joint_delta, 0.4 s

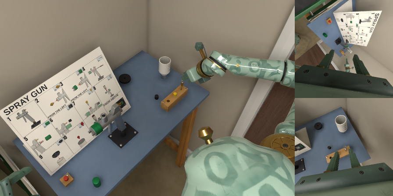R joints 81 88 -76 115 -139 69 29, 512 -475 156, 58 -14 -80, -21 -98 2, 30. L joints 69 61 -30 123 -108 89 -101, 476 195 325, 39 -66 -64, 59 -35 73, 60. Torso joints 278. Base. Camera 133 157 905, 44 -45 -78, -72 -69 0

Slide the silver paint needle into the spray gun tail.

R495490497486494499511500 L500500500499500500500500 B500500500
